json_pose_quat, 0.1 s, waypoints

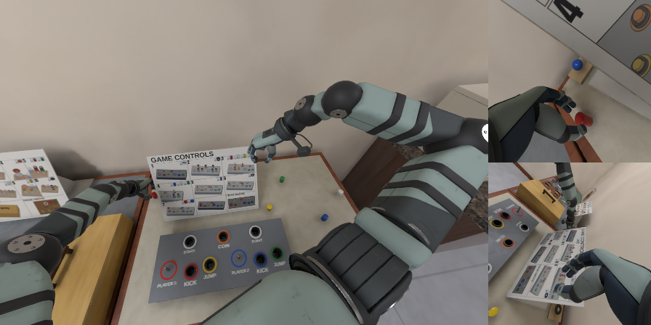R 395 -256 1131, 0 0 -100, 64 77 0, 22, tips 13 22 104, 20 57 105, 5 57 105, -8 34 56. L 675 142 850, 0 0 -100, -87 49 0, 33, tips 13 -16 104, 20 -62 105, 5 -62 105, -8 -34 55. Base. Head -30 49. Camera 123 -40 1518, 57 -32 -76, -49 -87 0
{"right": {"position": [0.395, -0.256, 1.131], "rotation": [0.001, 0.337, 0.941, 0.001], "gripper": 0.022, "thumb": [0.013, 0.022, 0.104], "index": [0.020, 0.057, 0.105], "middle": [0.005, 0.057, 0.105], "ring": [-0.008, 0.034, 0.056]}, "left": {"position": [0.675, 0.142, 0.850], "rotation": [0.000, -0.503, 0.864, 0.003], "gripper": 0.033, "thumb": [0.013, -0.016, 0.104], "index": [0.020, -0.062, 0.105], "middle": [0.005, -0.062, 0.105], "ring": [-0.008, -0.034, 0.055]}, "base": [0.000, 0.000, 0.000], "head": [-0.516, 0.858]}

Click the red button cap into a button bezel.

{"right": {"position": [0.395, -0.257, 1.132], "thumb": [0.013, 0.022, 0.105], "index": [0.019, 0.057, 0.105], "ring": [-0.008, 0.034, 0.055]}, "left": {"position": [0.677, 0.142, 0.841], "rotation": [0.002, -0.509, 0.861, 0.001], "gripper": 0.025, "thumb": [0.013, -0.021, 0.104], "index": [0.020, -0.057, 0.105], "middle": [0.005, -0.057, 0.105], "ring": [-0.008, -0.035, 0.055]}, "base": [0.001, 0.000, 0.000]}
